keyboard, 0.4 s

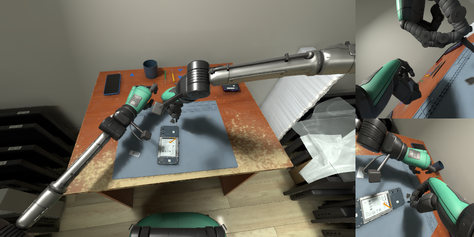R -11 408 322, 12 99 -2, -64 9 77, 0, tips 13 38 125, 21 48 122, 4 54 123, -9 33 67, -19 34 62. L -98 433 442, 26 63 73, -38 76 -52, 10, tips 17 -29 107, 18 -65 108, 6 -43 74, -10 -40 66, -21 -40 60. Base. Head 0 44. Camera 1257, 0 80 60, 100 0 0

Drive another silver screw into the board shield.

R> d3 r1 s3 q35 L> x1
